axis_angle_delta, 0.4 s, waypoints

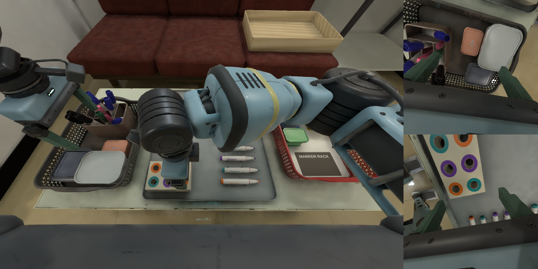R 421 49 101, 0 -2 -100, 100 0 0, 98. L 501 302 185, 0 0 -100, -100 -1 0, 110. Base. Head 0 60. Camera 310 0 466, 50 0 -87, 0 -100 0

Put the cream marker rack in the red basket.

right position: -1.0 4.9 -2.1; rotation: 0.96 -0.27 0.08 0.3
left position: 0.0 0.0 0.0
base: 0.0 0.0 0.0
head: -0.1 0.0
